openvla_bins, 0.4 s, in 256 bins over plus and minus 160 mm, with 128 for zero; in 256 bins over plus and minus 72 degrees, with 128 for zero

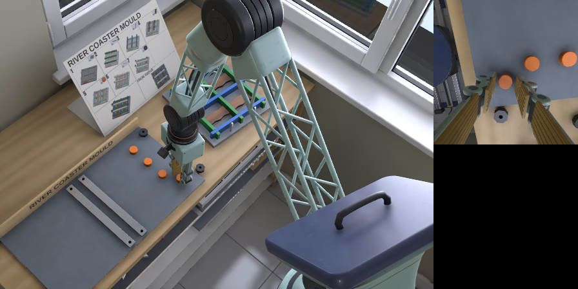R -118 99 1671, -9 56 83, -56 -71 42, 39. Camera 2289, 9 -55 -83

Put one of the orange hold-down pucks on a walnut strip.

128 130 131 128 128 128 56
